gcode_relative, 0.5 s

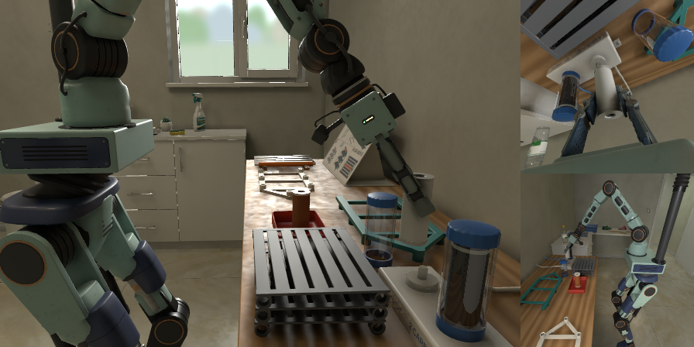R 615 -227 185, 54 -15 -83, 27 96 0, 41. Base. Camera 351 -767 354, 2 97 -23, 100 -3 -1

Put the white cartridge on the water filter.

G91 G1 X10.1 Y-16.1 Z-27.5 A0.0 B-0.1 C-0.8 S30.3
